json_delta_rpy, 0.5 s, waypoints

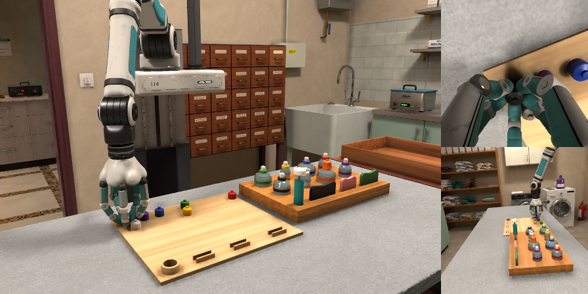R 538 -238 27, 0 0 -100, 94 35 0, 19, tips 0 -16 147, 16 -5 146, 10 14 146, -11 15 147, -16 -5 146. Base. Camera 1358 -375 382, -88 42 -23, 43 90 -1

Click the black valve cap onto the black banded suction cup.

{"arm": {"position": {"x": 1.9, "y": 13.9, "z": 80.2}, "grip": 0.02, "thumb": {"thumb_x": 0.0, "thumb_y": 9.0, "thumb_z": -5.0}, "index": {"index_x": -12.0, "index_y": 4.0, "index_z": -6.0}, "middle": {"middle_x": -7.4, "middle_y": -10.3, "middle_z": -6.4}, "ring": {"ring_x": 7.8, "ring_y": -11.3, "ring_z": -7.3}, "little": {"little_x": 12.2, "little_y": 3.7, "little_z": -6.3}}, "base": {"forward": -0.1, "left": 0.0, "turn_left": 0.0}}
